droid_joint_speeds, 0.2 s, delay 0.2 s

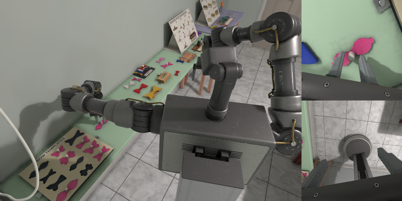R joints 149 -8 -132 98 -29 51 -157, 456 11 1310, 0 0 -100, 0 -100 0, 110. L joints 62 78 -86 83 -67 -3 116, 379 632 938, 0 0 -100, -36 93 0, 32. Torso joints 880. Base. Camera -476 122 1953, 73 14 -66, 19 -98 0

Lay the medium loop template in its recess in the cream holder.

[-0.01, 0.00, 0.00, -0.01, 0.00, 0.00, 0.00, 0.00, -0.02, -0.03, 0.00, -0.02, 0.02, 0.00, 0.00, 1.00, 0.000, 0.000, 0.000, 0.00]
